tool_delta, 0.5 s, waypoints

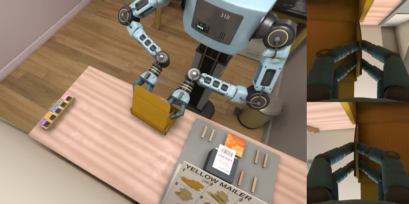R -78 770 452, -58 39 -72, 77 -2 -63, 0, tips 19 -9 128, 19 3 126, -19 5 128, -19 -7 128. L 83 770 339, -47 39 -79, 86 2 -51, 0, tips 19 9 129, 19 -4 127, -19 -7 128, -19 6 127. Base. Camera 911, 0 88 48, 100 0 0

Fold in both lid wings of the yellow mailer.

R532498490496458499500t500518491i500476482m500474481r500528480 L533500490505457501500t500480489i500527480m500527482r500471479 B500500500
